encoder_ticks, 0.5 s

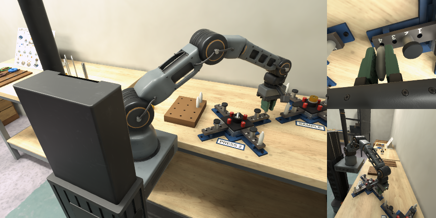R joints 44 51 66 0 64 96, 478 -401 940, -1 0 -100, -65 76 1, 15. Torso joints 515. Base. Camera -430 -374 1465, 74 40 -54, 45 -89 -5
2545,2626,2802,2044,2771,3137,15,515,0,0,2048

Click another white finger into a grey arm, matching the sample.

2543,2638,2807,2044,2754,3139,9,515,0,0,2048
